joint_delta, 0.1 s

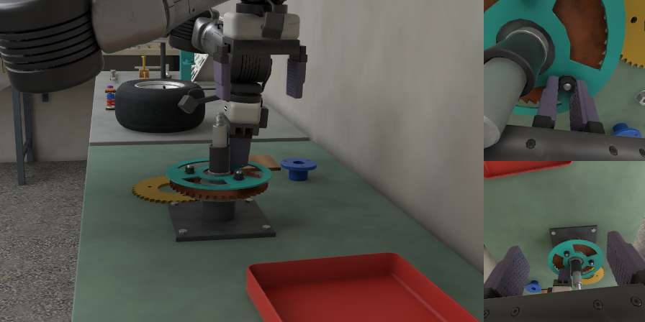R joints 81 58 -67 104 89 -106 -58, 505 -335 272, 0 0 -100, -97 -23 0, 94. L joints 80 3 -93 81 85 -85 -94, 490 -91 109, -7 -1 -100, -13 99 0, 18. Torso joints 372. Base. Camera 419 -1238 418, 7 96 -27, 100 -6 3

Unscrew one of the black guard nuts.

R500500500500500500499500 L500500500500500500503489 B500500500
